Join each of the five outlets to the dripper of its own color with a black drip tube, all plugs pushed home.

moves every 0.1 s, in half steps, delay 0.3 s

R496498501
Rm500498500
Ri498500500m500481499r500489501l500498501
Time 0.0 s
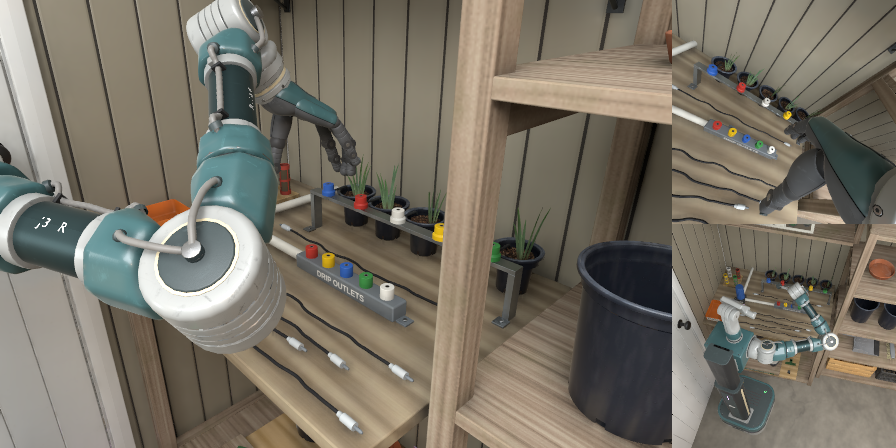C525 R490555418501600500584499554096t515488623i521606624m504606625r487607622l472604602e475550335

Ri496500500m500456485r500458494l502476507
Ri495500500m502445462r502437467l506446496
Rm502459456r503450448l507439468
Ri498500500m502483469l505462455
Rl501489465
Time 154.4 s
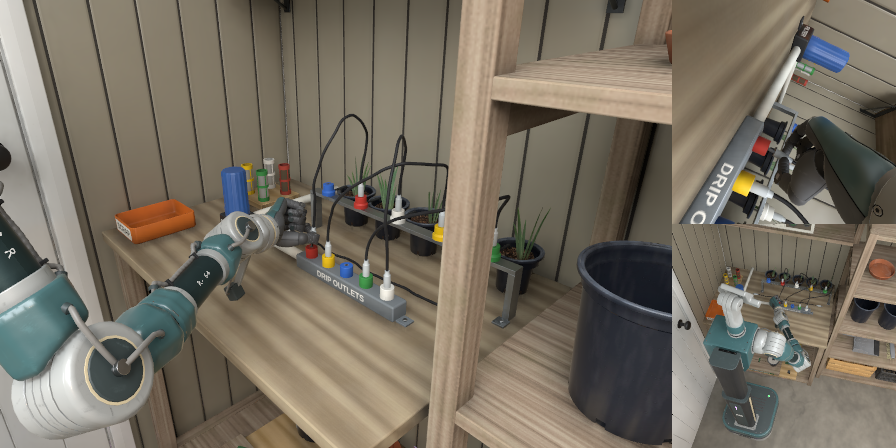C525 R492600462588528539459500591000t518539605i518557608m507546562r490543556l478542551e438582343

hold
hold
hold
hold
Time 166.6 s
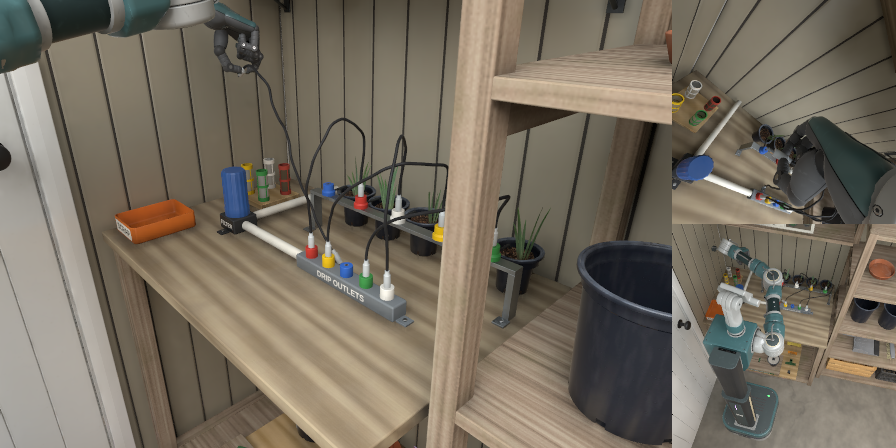C525 R454529506519595476581499559000t519537605i519556608m506545562r490543556l478542551e447491423

R415476396479484483500e491426467
R420492393481480483500e486428466
R426506392478474479500e487446472
R446522401478468475500e495468481
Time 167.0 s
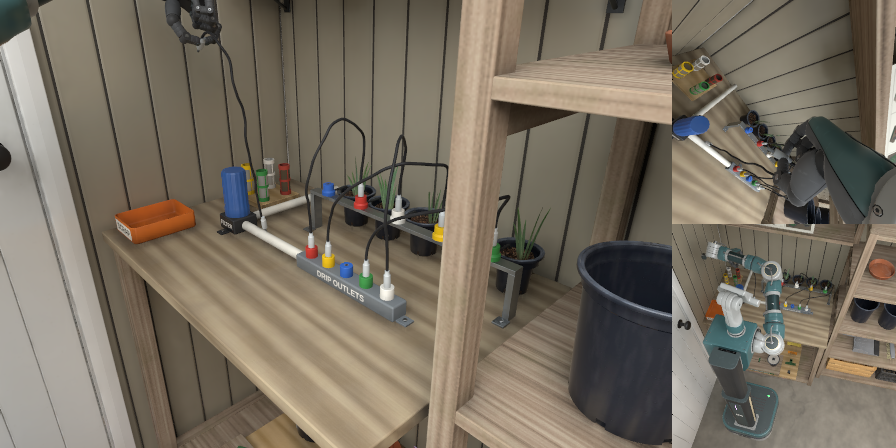C525 R439515490535586463574499567000t519537605i519556608m506545562r490543556l478542551e444474419

R479544428480462475500e510494488
R516562461482458475500e527518494
R550576496484456476500e550550496
R574582523488456478500t503527479i508470473e576586492
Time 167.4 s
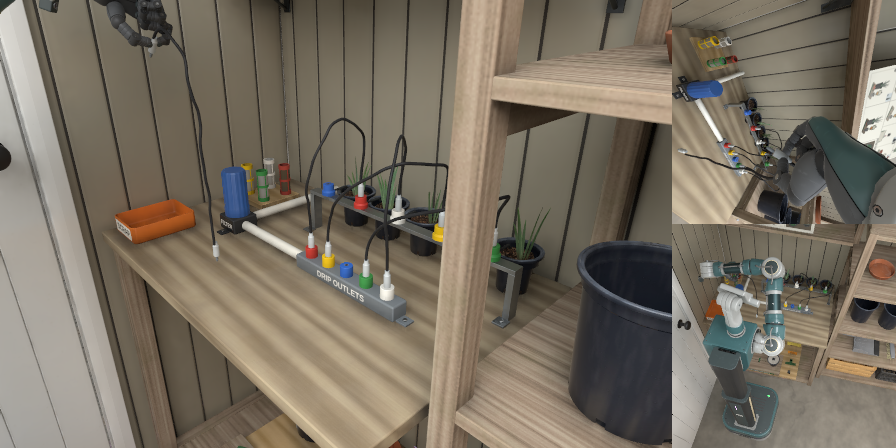C525 R425515468554574460561498579000t519538605i518557608m506545562r490543556l478542551e441462413

R587582539493458481500e578592484
R590580546496462485500e563570476
R591574552497466484500e552554471
R592572554500468486500e544548471
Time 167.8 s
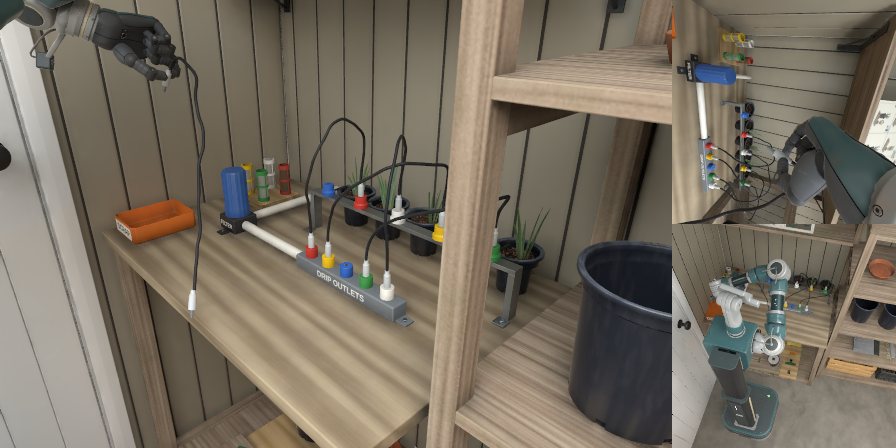C525 R434529466577558472534499594000t519538605i518557608m506545562r490543556l478542551e451471411

R594572556500468486500e549564466
R594572558502466486500e551580462
R596574558502468486500e553606453
R596572556504470485500e542606457
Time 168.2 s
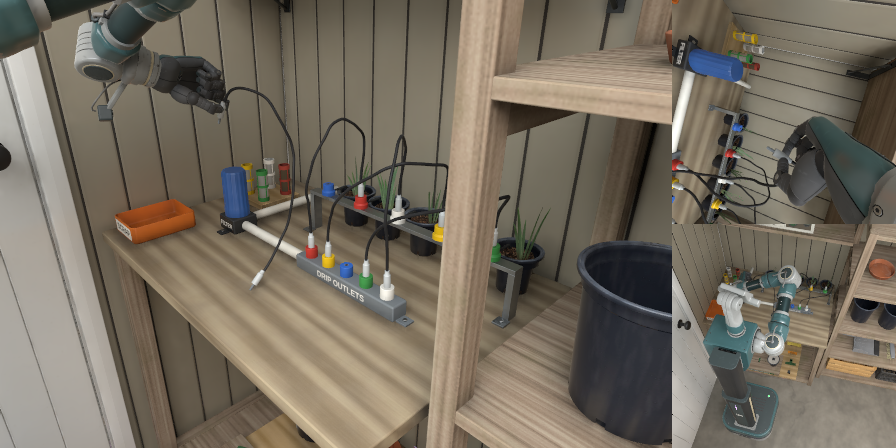C525 R454545477588547491511500599000t519538605i518557608m506545562r490543556l478542551e462484406

R598570555504472485500
R598570555505476483500
R600570553505482483500e501584492
R588564547505490483500e492594499
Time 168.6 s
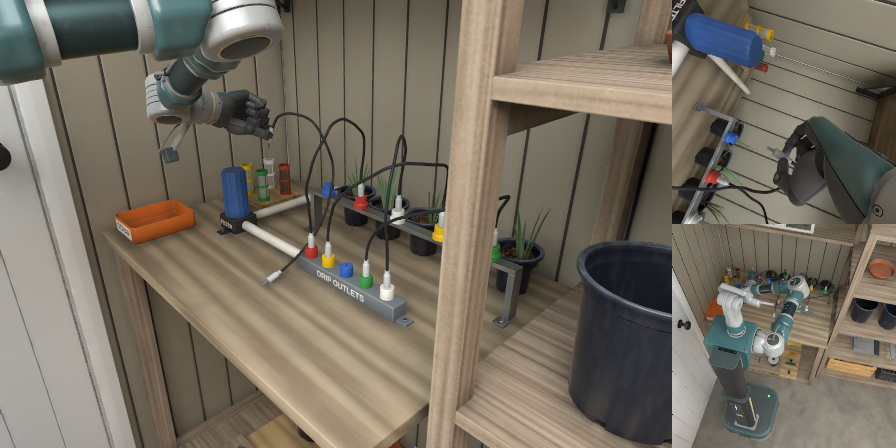C525 R475559489592538510489500599000t519538605i518557608m506545562r490543556l478542551e472503398

R564552530504496489500e488580502
R531534515503498493500
R511516506
hold
